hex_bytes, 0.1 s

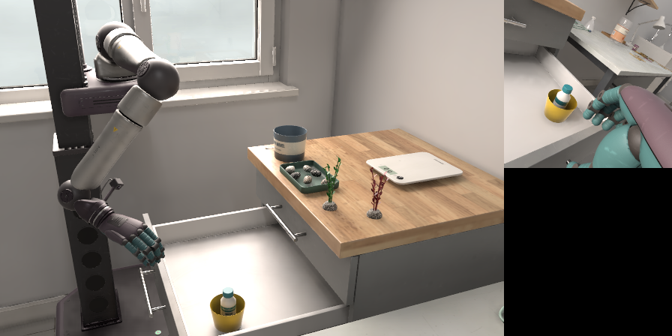R -251 665 976, 42 91 -2, 77 -37 -51, 56, tips 15 11 124, 21 82 125, 4 82 125, -12 82 122, -27 84 109. Camera 823, 0 40 92, 100 0 0

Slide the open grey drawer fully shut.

8027608308168036C568C800800800800800800800800800800800800800800800
